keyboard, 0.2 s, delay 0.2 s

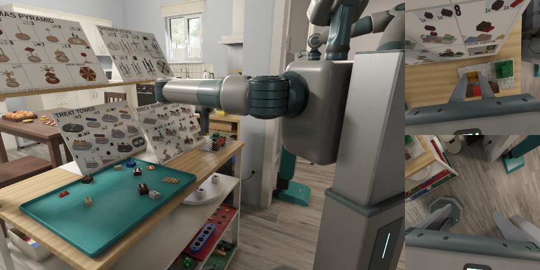R 582 153 1257, 0 100 0, 91 0 42, 128. L 9 369 1232, 0 100 -1, 51 1 86, 31. Base. Camera 458, 0 30 95, 100 1 0

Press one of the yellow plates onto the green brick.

L> d20 f1 w28 q1 x3
